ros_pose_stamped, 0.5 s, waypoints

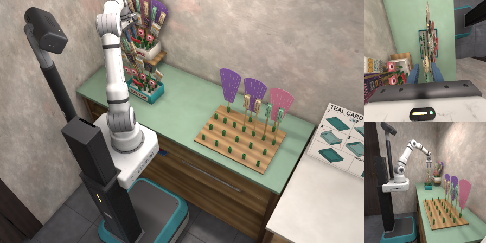R 529 302 374, 0 -14 -99, -100 7 -1, 31. Base. Camera -595 -819 1566, 50 37 -78, 54 -84 -5
pose: {position: {x: 0.5294, y: 0.3020, z: 0.3744}, orientation: {x: 0.679, y: -0.731, z: 0.051, w: 0.048}}
gripper: {position: 0.0315}
base: {forward: 0.0000, left: 0.0000, turn_left: 0.000}

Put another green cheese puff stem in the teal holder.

pose: {position: {x: 0.5278, y: 0.2234, z: 0.3933}, orientation: {x: 0.682, y: -0.728, z: 0.044, w: 0.046}}
gripper: {position: 0.0375}
base: {forward: 0.0000, left: 0.0000, turn_left: 0.001}
